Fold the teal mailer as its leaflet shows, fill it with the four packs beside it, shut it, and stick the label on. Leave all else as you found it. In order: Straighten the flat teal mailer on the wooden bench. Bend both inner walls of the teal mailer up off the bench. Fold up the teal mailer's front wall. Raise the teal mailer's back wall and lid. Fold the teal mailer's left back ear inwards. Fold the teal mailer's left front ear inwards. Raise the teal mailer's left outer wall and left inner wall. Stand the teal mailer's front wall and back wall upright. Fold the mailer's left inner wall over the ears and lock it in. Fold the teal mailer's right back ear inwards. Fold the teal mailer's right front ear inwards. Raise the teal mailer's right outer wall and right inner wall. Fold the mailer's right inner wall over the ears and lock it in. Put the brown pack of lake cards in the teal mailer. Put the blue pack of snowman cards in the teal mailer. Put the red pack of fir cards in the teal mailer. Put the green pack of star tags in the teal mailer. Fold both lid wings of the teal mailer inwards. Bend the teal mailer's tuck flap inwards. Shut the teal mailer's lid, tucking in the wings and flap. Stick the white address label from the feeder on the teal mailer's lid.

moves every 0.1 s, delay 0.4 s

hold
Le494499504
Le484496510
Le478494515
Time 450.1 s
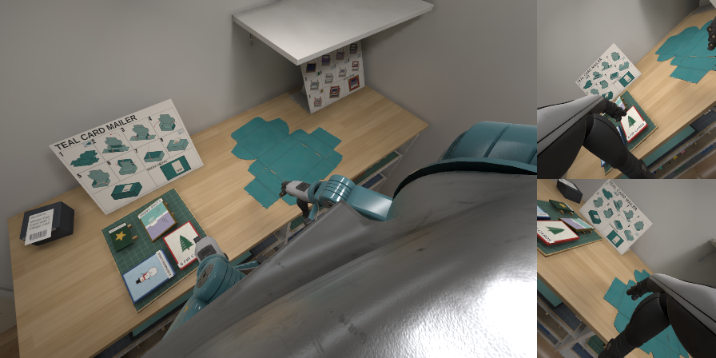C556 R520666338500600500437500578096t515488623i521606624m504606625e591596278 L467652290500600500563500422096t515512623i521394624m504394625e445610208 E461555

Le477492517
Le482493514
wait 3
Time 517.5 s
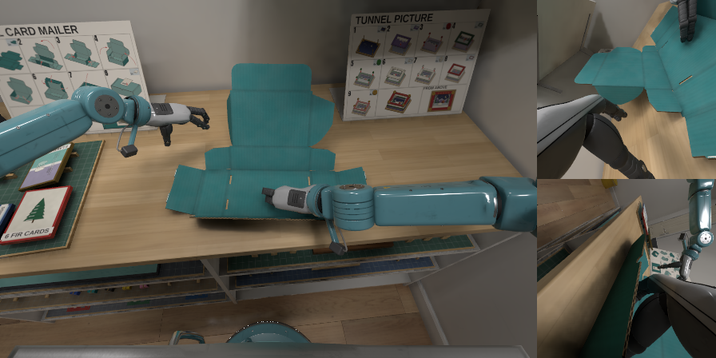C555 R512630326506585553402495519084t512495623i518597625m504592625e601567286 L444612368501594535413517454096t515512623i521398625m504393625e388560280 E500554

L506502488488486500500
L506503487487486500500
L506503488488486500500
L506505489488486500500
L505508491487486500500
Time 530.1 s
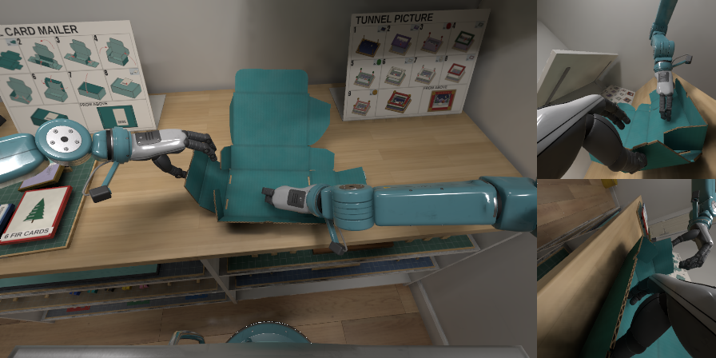C555 R512630326506585553402495519084t513495623i518597625m504592625e601567286 L461601331540590519419544462057t516490624i521417625m504418626e374553264 E500554

R511463498t501489498i503515495m500519495 L508471497497496503500t500511500i500489500m500488500e498474506
R515451501499501500500t501472488i501529486m500530489 L514474495494493505500t500516500i500487500m500484500e501471511
R518457502498502501500t502470484i501530483m500531486 L519488492491490506500t500517499i500483499m500482500e507475517
R517470506494506504500t501479485m500519489 L522496492489488507500t500513498m500487499
R514483507490510506500t500490491m500511492 L523498492489487508500
R512491508488513508500t499496496m500505496 L524499493490487508500i500498499
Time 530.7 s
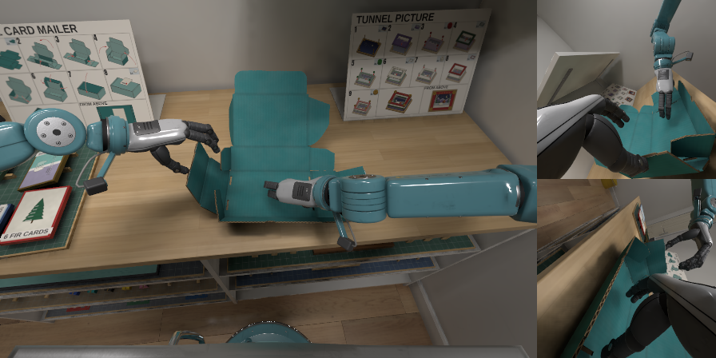C555 R515620325507585552402496520096t514491623i521604623m504602623e604562286 L463593330537591518419541458072t515497625i521409626m504410626e374548264 E500554

R512494509488513508500 L524499493490486507500m500499500
R514496510489513508500t500499499 L523502493490486507500
R515497510489513508500 L522504493490487508500
R516498511488513508500 L522506493489487508500
R516498511488513508500 L522508494490487508500
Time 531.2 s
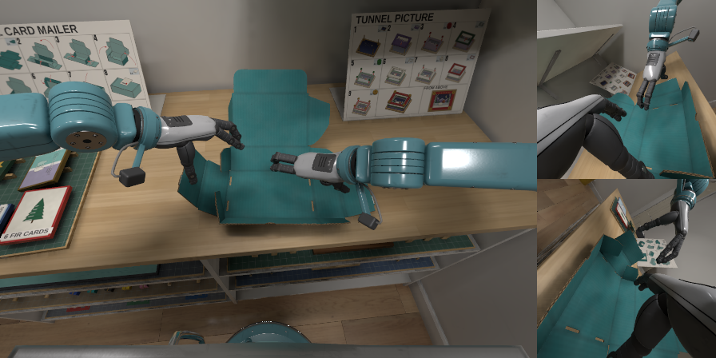C555 R523609328505592538407490536096t515464607i521629607m504630608e611551284 L474591325521598506426520435096t515512623i521396625m504394625e379540275 E500554

R516498511489513508500 L521510494490487508500
R516498511489513508500 L521511493490487508500e536496523
R517498511488513508500 L521512494490487508500
R517498511488513509500 L521512494490487507500
R516499511489513509500 L520513493489487507500
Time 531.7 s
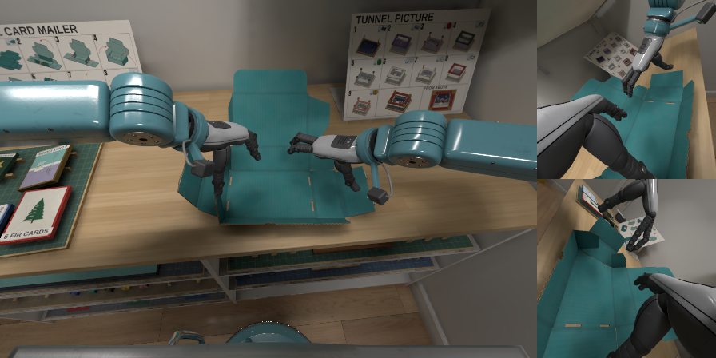C555 R530607332498598519419488557096t515464607i521630607m504630608e615549280 L484594321508599493441499419096t515512623i521398626m504394625e394540290 E500554

R516499510489513508500 L520513494489488508500
R515500510488513508500 L519513495490488508500
R515502510488513508500 L517515495491488508500
R514504509489513508500e501499499 L515523496493490506500
R513507509489513508500 L513533497496494503500
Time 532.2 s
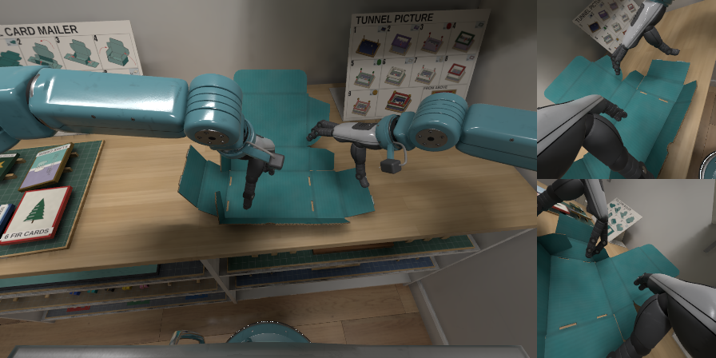C555 R538607337485599499437491577096t515464606i521630607m504630608e618547277 L495600317498597474464475410096t515512623i521398626m504394625e414540300 E500554

R512509509489513508500 L509540499498498501500e514521499
R510511508488513508500 L505542501e510521498
R509513507488513508500 L502534502e506517498
R507515507489513508500 L500523501
R505515505489513508500 L497512501501507500500
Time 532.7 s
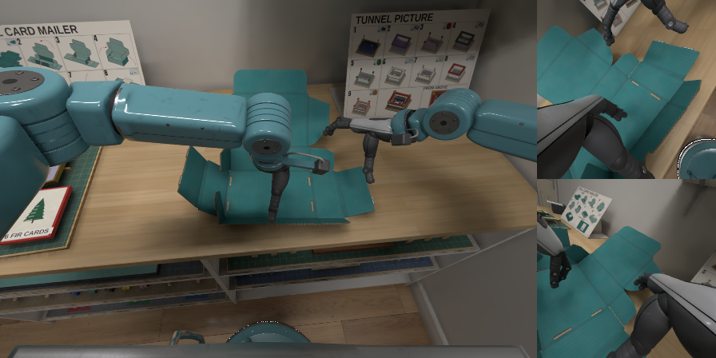C555 R545608342468594484458501591096t515464606i521630607m504630608e619547276 L503611315493591459485459410096t515512623i521398626m504394625e430546304 E500554

R502515505489513508500 L494510499499514500500
R495515505491510506500 L492508499497518500500m501493501
R488514504494506504500 L491508499497519501500i501495498m501491501
R481511502 L491508500497520501500i501494498m501489500
R476508500500501500500 L490508501497520501500m501487500
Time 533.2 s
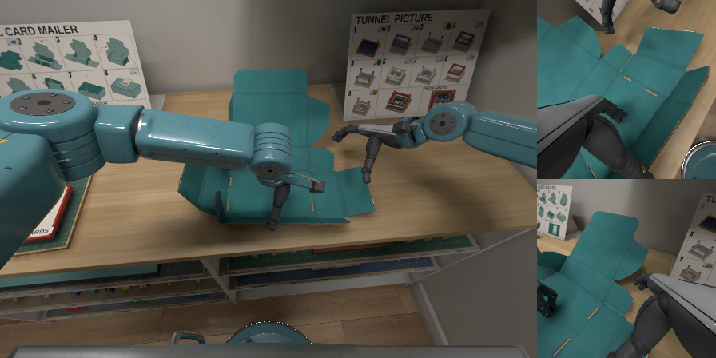C555 R549614345450583475479517596096t515464606i521630607m504630608e618551277 L505624316492592461482460410096t515512623i521398626m504399625e433552303 E500554

R472506499 L491508502496520501500t496497501i501494498m501486500
R474505500e488499512 L491508503496520502500i501495498m500485500e497498500
R484504501 L491508504497520502500t496496501m500484499e498498500
R494502501 L491509504497520502500i500501500m500482498e498500499
L491509505497520502500t496496501m500481497
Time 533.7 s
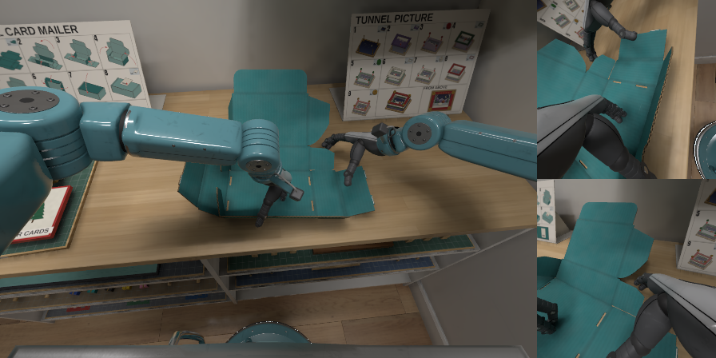C555 R539620346442577473488525596096t515464606i521630607m504630608e613555280 L501624318479592468451462422096t517514622i521395624m504400625e429551303 E500554

L492509505497519502500t496496501m500480497
L494509504497513502500m500479496
Lm499478496
Li500496499m500477496
Ri501501499 Lt493496500m500476495
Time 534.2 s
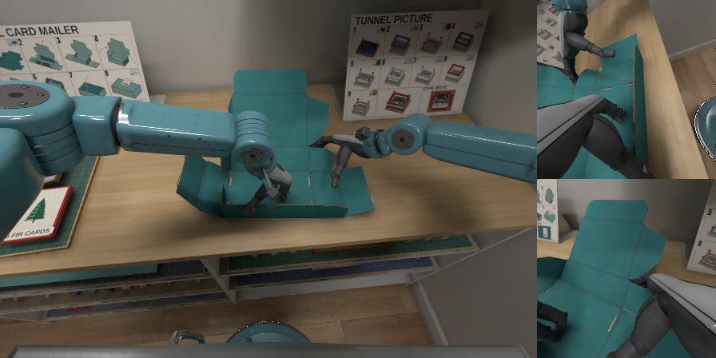C555 R534622346442577473488525596096t515464606i521629607m504630608e610555284 L498624321468592477427461444096t516513623i521397625m505400626e427550303 E500554

R499500501 L496510501t492496501m500475495
R498498496 Lm500474494
R497496489502500500500 Lt492497500m500473494
R497496485503500500500 Lm500472493
R497497484503500500500i502499501 Lt492496500
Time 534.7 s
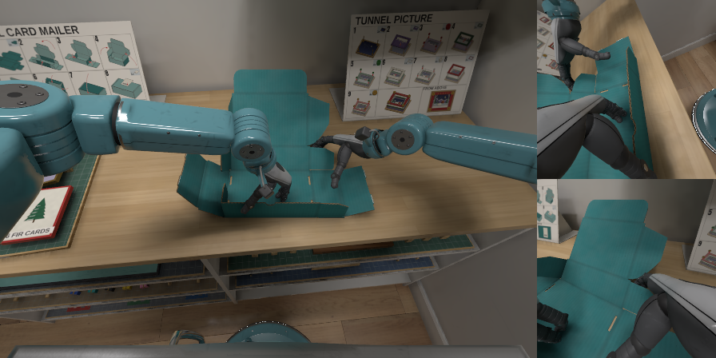C555 R534622346442577473488525596096t515464606i521630607m504630608e610555284 L497624321466592479424460449096t518512623i521395624m504399626e427550304 E500554

R498499483502500500500i502498502 Lm499471492
R498502482502501500500i502497503 Lt493498499
R497505484503502499500i502496504 Lm499470491
R496507487505504499500i501495504 Lt493498499m499469491
R495509492508506500500 L497510502497501502500m499469490
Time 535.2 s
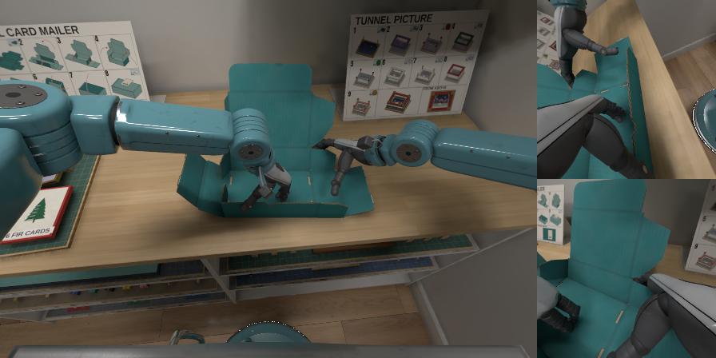C555 R533619339442578477489520597096t515464606i521633604m504630608e614554281 L497624321467592480423461449096t516511623i521394624m504398626e427550304 E500554

R494510496510507500500i500495504 Lt495497500m499468490
R495508499507505500500i500495504 Lt496497500
R497505501503502500500i500495503 Lt498497500m499469490
Lt495497500
R498506501t497501500 Lt499497500
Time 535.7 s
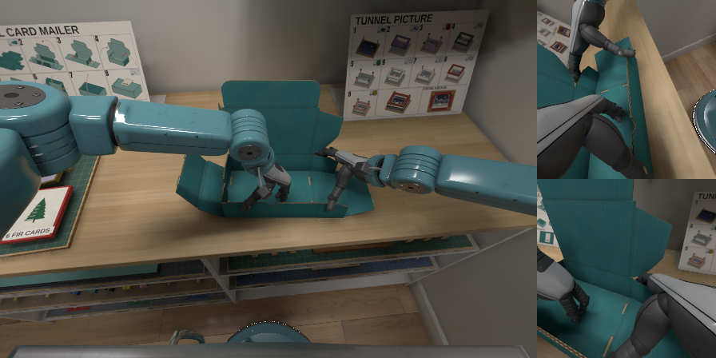C555 R531621333441580491498509600096t515463606i522632606m504630608e618559274 L497624321467592480423461449096t514510623i521394624m504397626e426550304 E500554

Lt496497500m499476492
Ri501498501 Lt501497501m499480494
Rt497501501 L498509500496500504500t499494503i500506501m499497500
L500504498497494503500t500496503i500512501m499514503
L501497495497488502500i500515501m499522503
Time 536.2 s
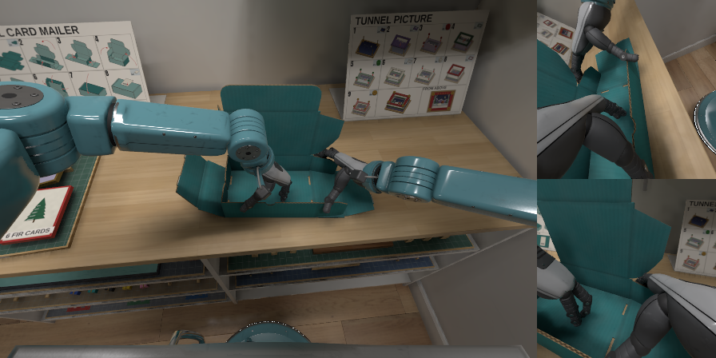C555 R530621333440580496501505600096t517463606i521629608m504630608e618562272 L497624321468593481423463449096t515511622i521394624m505387623e426550303 E500554

Rt497501501i501498501 L498483495498488501500i500512500m500522503
Rt496501501i501499501 L496468496499492500500t500499500i500512500m500514501
L493459496t500501500i500512500m500512501e490474501
R499505500502501499500i500499501e498503501 L489457498i500512500m500512500
Ri500499501 L482459502i500512500m500512500
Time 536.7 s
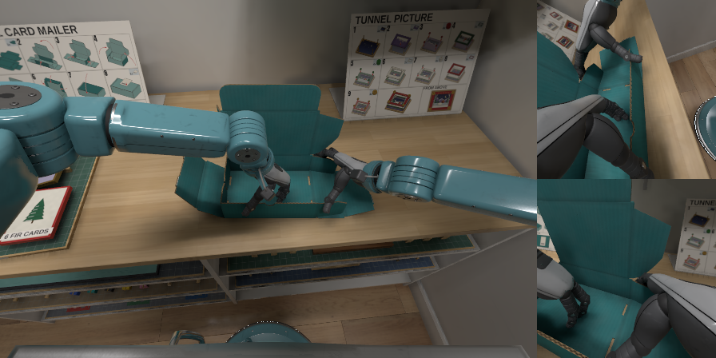C555 R530621332440580495500506600096t516463606i521629607m504630608e618562271 L497623319470593476428462441090t515508624i521408625m504399625e425550302 E500554

Rt495501500 L475465506i500512500m500512500
L466475511i500505500m500512500
R500506501i500499501 L460484516i500506500m500512500
L457489518t500497501i500502500m500500499
L459490517501500500500t500490502i500506499m500499500
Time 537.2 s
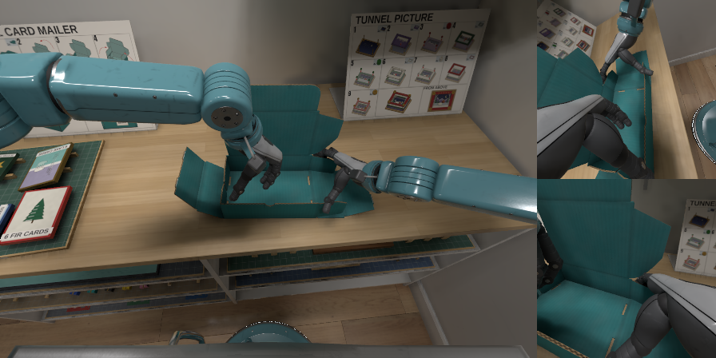C555 R530621332441580496501506600096t516464606i522629607m504630608e618561272 L492603318472593475431462438073t515508624i521424626m504416625e418538302 E500554

Ri500499501 L468494509505502495500t500495500i500501500m500504500
L477499501508504490500t500492499m500504500e464503476
L481501497510504487500t500494499m500505500
L482501497511504486500t500491499m500503500
Rt497502501 L483502496511505486500t500489500
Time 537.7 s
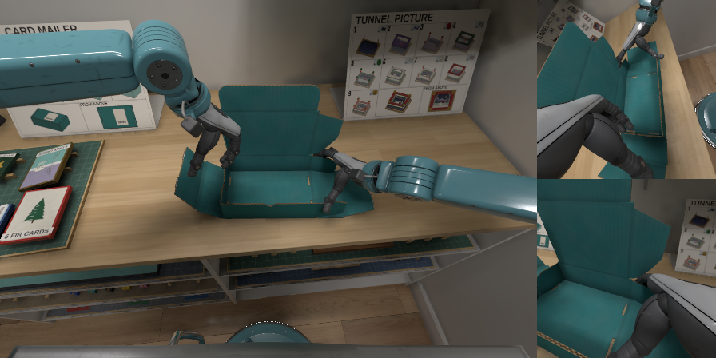C555 R530621332441580496501506600096t515463606i521630607m504630608e618561272 L470593326473593476431464438058t515503626i521434625m504426625e402534295 E500554

Ri500499500 L483502497511505487500t500488500
L482502497510504487500t500486500
L482502497510504486500t500486500
L482502496511505486500t500498500i500501500m500501500
Rt498502502 L482503496511505486500t500495499i500504499m500502499
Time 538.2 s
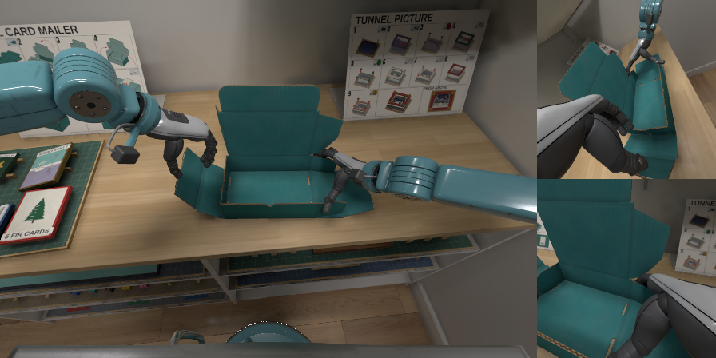C555 R530621332441580496501506600096t515463606i521630607m504630608e618561272 L461594325495600496420494440043t516491624i521433626m504433625e383538280 E500554

L483503496510505487500t499497500i499500500m501500500
L481505498510504487500t500496500i500501500m500501500
L475510499509502490500t500493499i500502499m500501500
L469516499506500494500t500498500i500499500m500499500
L469525500503499498500t500498500
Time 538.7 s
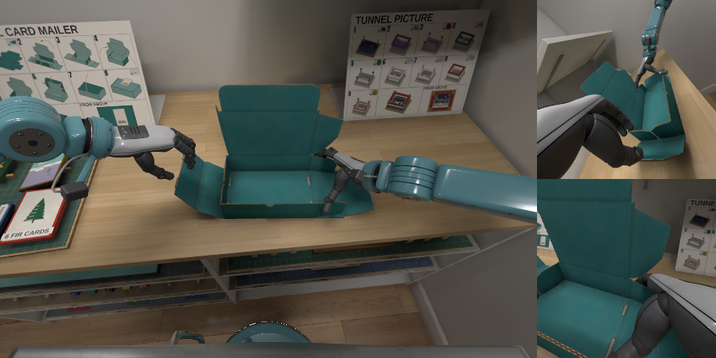C555 R530621332441580496501506600096t515463606i521630607m504630608e618561272 L453595324521597515418526449029t516478624i521435625m504434625e371542260 E500554

L473533500502499500500
Rt496502501 L486539500501499501500
L500539500
L515527501501502500500
L523510501502504500500
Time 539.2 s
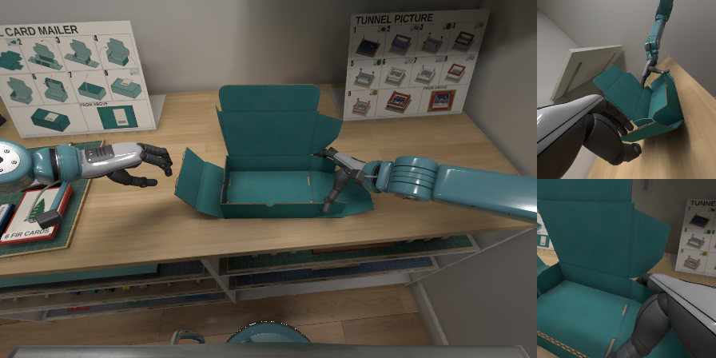C555 R530621332441580496501506600096t516464606i521630607m504630608e618561272 L441601323533591526421541454024t515473624i521435625m504434625e366545247 E500554

Ri500498501 L528494501503506500500e505501516
L530484501503507500500e504495517
L531483502503509500500e506497519
L533487502504511500500e509502521
L533492502505513500500e512507523
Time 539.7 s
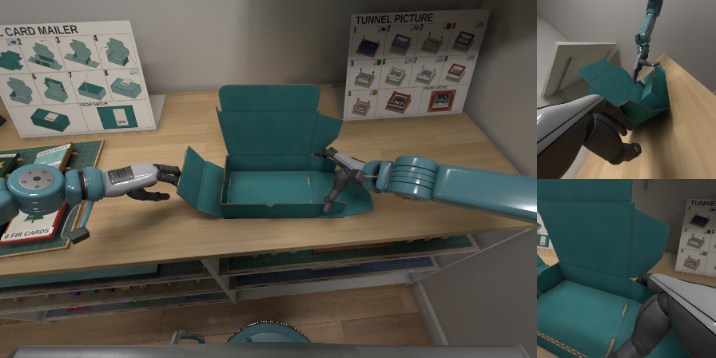C555 R530621332441580496501506600096t515463606i521630607m504630608e618561272 L444616324533590527420542457025t515473624i521434625m504433625e368552250 E500554

L533497503505515500500e514509525
Ri500499501 L531501504505516501500
L528504504505517502500
L521508502504516504500i501499500
L516512501503515507500i501496501
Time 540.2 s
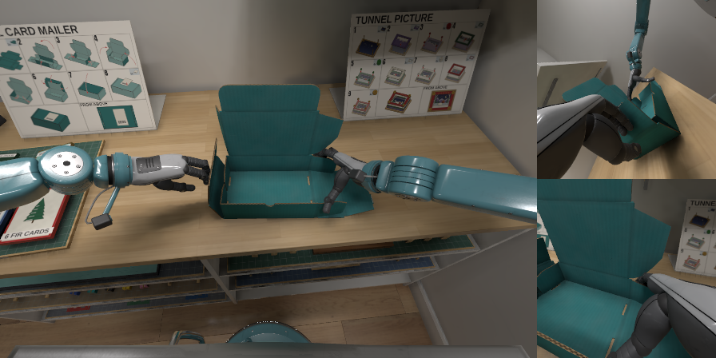C555 R530621332441580496501506600096t515463606i521629607m504630608e618561272 L461609325538588527413544477025t515473624i521434625m504433625e372552260 E500554

L510515498502511512500i501494502
L505517496502506516500i501493502
L502517496501501518500i501495501
Ri500499501 L502518498501497518500e514473523
L502520500501496515500e516476522
